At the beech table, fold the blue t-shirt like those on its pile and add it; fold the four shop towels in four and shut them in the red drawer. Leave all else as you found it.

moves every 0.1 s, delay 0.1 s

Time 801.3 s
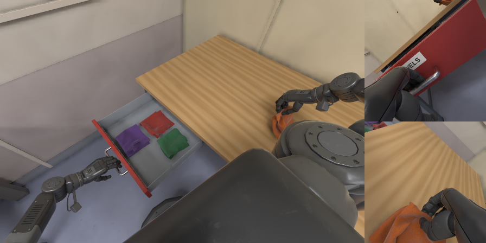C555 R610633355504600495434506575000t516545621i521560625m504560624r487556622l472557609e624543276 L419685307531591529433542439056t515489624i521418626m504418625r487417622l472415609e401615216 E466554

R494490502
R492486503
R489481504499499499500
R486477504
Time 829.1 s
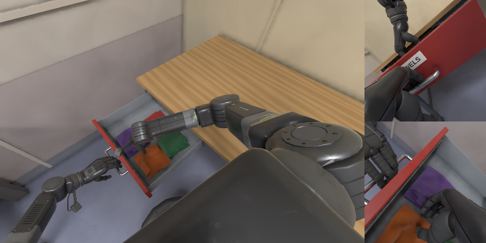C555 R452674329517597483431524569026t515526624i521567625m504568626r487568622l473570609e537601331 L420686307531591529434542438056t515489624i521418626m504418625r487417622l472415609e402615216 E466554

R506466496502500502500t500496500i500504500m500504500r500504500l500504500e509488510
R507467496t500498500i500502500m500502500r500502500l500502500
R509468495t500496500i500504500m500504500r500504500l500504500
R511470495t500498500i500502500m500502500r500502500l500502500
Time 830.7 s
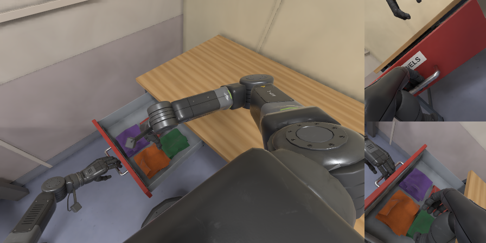C555 R474637320514598485431520569048t515515624i521578625m504578626r487578622l472580609e558586339 L420686307531591529434542438056t515489624i521418626m504418625r487417622l472415609e402615216 E466554

R502498498
hold
hold
hold
R503496501t500499500i500501500m500501500r500501500l500501500
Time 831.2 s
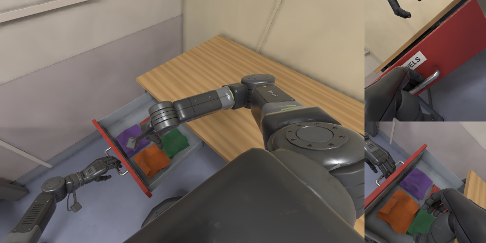C555 R474637320514598485431521569048t515515624i521578625m504578626r487578622l472580609e558586339 L420686307531591529434542438056t515489624i521418626m504418625r487417622l472415609e402615216 E466554

R507493502t500498500i500502500m500502500r500503500l500503500
R512487504501501501500t500497500i500503500m500503500
R517482506t500498500
R524475510502501502500t500496500i500505500m500504500r500504500l501502500
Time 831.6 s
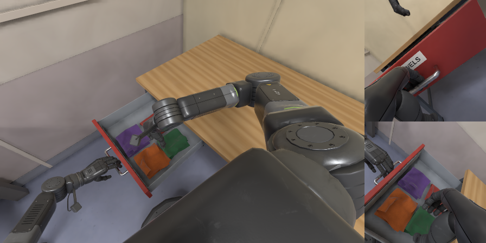C555 R478633321513598486431520570052t515513624i521580625m504580626r487581622l472583609e561584340 L420686307531591529434542438056t515489624i521418626m504418625r487417622l472415609e402615216 E466554

R530471513502501502500t500498500i500502500m500502500r500502500l500502500
R534470514502501502500t500493500i500506500m500506500r500507500l501504501
R537470515502501502500t500498500i500502500m500502500r500502500l500503500
R538472515503502502500t500493500i500507500m500507500r500507500l500505499
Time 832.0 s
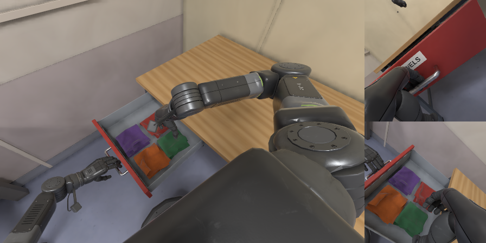C555 R490622327510599488432516571061t515509624i521585625m504585626r487586622l473588610e575576338 L420686307531591529434542438056t515489624i521418626m504418625r487417622l472415609e402615216 E466554

R540474516503502502500t500498500i500502500m500502500r500502500l500502499
R537479516502502501500t500493500i500507500m500507500r500507500l500507498
R524486511t500494500m500506500l499507498
R509494505l499507498
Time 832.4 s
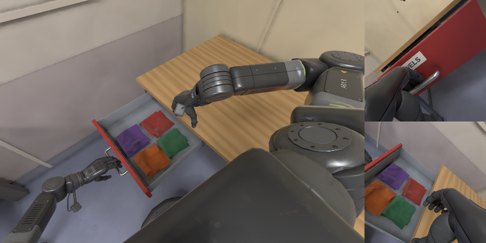C555 R505613333507599492433511574072t515503625i521591626m504591626r487591622l473589609e594562330 L420686307531591529434542438056t515489624i521418626m504418625r487417622l472415609e401615216 E466554

R500499501500500500500l499505498
Rl500502499
hold
hold
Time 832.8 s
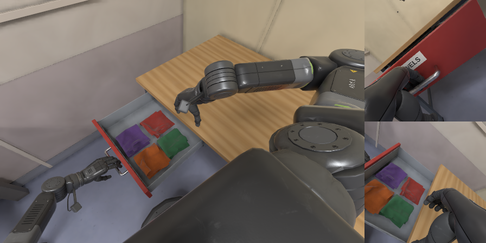C555 R506612334507599492433511574079t515499624i521593626m504594626r487594622l473593608e598560328 L420686307531591529434542438056t515489624i521418626m504418625r487417622l472415609e402615216 E466554

R502497503t500499500i500502500r500502500l499503499
R506496509501500501500t500498500i500503500m500502500r500503500l499505498
R512493518
R517490525501501501500t500497500i500503500m500503500r500503500l500504498
R522486531502501502500m500503500r500503500
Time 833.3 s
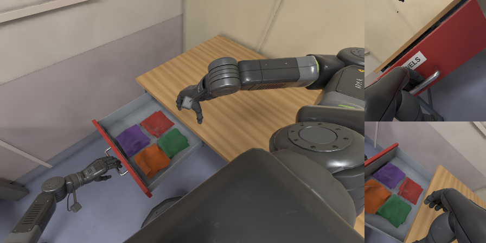C555 R508611338507599492433510574083t515498624i521596626m504596626r487596622l472597606e601558325 L420686307531591529434542438056t515489624i521418626m504418625r487417622l472415609e402615216 E466554

R527485536502501502500t500497500i499503500m500503500r500503500l500502499
R531484536502501502500t500497500i499503500m500503500r501503500l500503498
R532484534502501502500t500497500i500503500m500503500r501503500l499504498
R533483533503502502500t500497500i500503500m500503500r500503500
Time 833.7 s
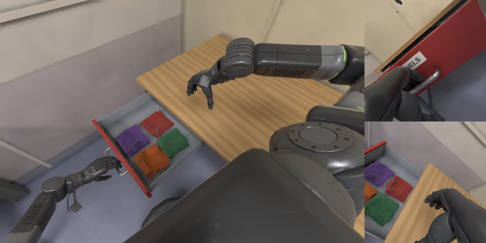C555 R518606351504600494434507575091t515494624i521600626m504599626r487600622l473598606e609550316 L420686307531591529433542438056t515489624i521418626m504418625r487417622l472415609e401615216 E466554

R534484532t501497499i500502499m500504499r500503500l499505498e513490479
R535484531502502501500i500502499r500503500l500504498
R534484530502503501500t500497499i500503499m500503499r500503500l500504498
R532485527502503501500m500503500r500503500
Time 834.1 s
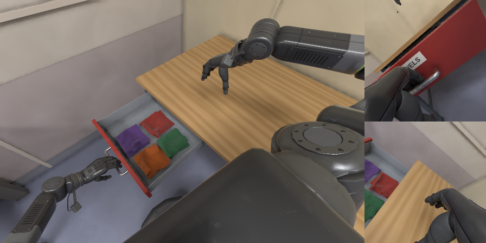C555 R532599365502600497436503576096t515491624i521600626m504603625r488604622l472602604e614544307 L420685307531591529434542438056t515489624i521418626m504418625r487417622l472415609e401614216 E466554

R528486523502502501500t500499500i500504499m500501500r500501500
R520489516t500499500i500503499m500501500r500501500
R512493509501501500500t500499500
R506496504
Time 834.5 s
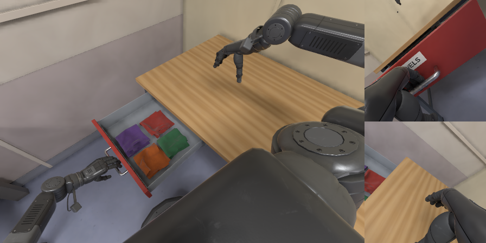C555 R544594374500600499438500578096t515488623i521605625m503605625r488606622l472604603e616542303 L420685307531591529433542438056t515489624i521418626m504418625r487417622l472415609e401614216 E466554

hold
R499499500
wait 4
R498500499
hold
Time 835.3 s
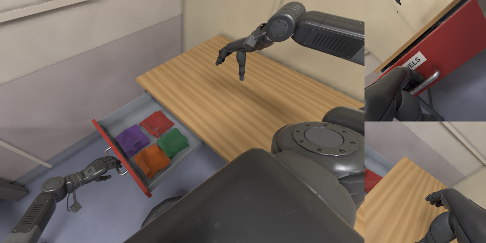C555 R545593376500600500438500579096t515488623i521606624m503606625r488607622l472604603e616542303 L420685307531591529433542438056t515489624i521418626m504418625r487417622l472415609e401614216 E466554

hold
R498499500
hold
hold
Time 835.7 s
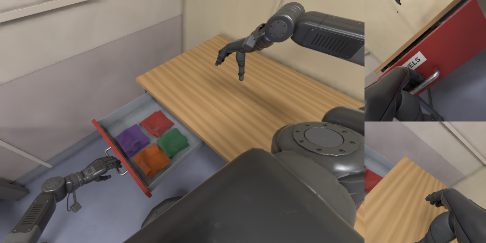C555 R545593376500600500438500579096t515488623i521606624m503606625r488607622l472604603e616542303 L420685307531591529433542438056t515489624i521418626m504418625r487417622l472415609e401614216 E466554

L499499500
R499502499
R499505499e500501499 Le496504496
R499508499e499503499 Le493507494
R499511500e499507499 L500499499e491509492
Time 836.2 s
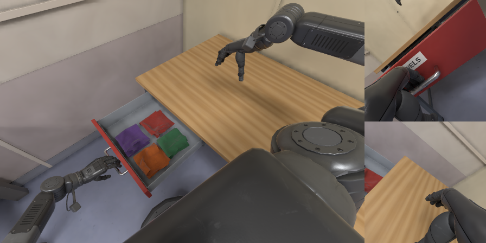C555 R545594375500600500438500579096t515488623i521606624m503606625r488607622l472604603e616540303 L420684306531591529433542438056t515489624i521418626m504418625r487417622l472415609e401613215 E466554

R499513500e499508499 L499497500e490509492
R499516500e499510499 Le489512492
R499518500e498512499 Le488513492
R499520500e498513499 Le487513492
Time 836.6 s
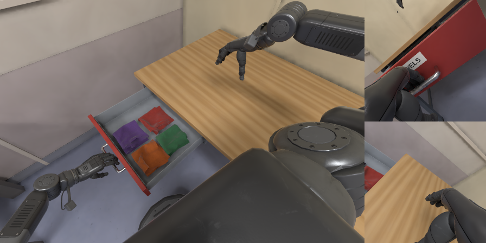C556 R546593374500600500438500579096t515488623i521606624m503606625r488607622l472604603e617537301 L421677305531591529433542438056t515489624i521418626m504418625r487417622l472415609e398611210 E466554

R499521499e498514499 Le487514492
R499521500e497514499 Le487514493
R499522500e497513499 Le487514494
R499523500e497513500 Le487514494
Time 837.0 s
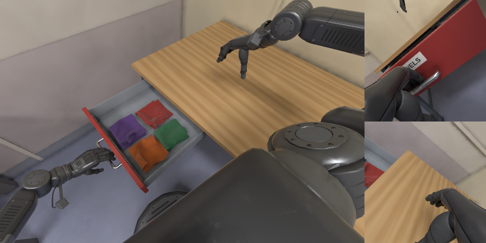C557 R548593371500600500438500579096t515488623i521606624m503606625r488607622l472604603e618533298 L423668302531591529433542438056t515489624i521418626m504418625r487417622l472415609e395607205 E466554

R499522499e497513499 Le487514495
R499520499e496513499 L499500500e487513495
R499519499e496513499 Le487513496
R499517500e496512499 Le488512497
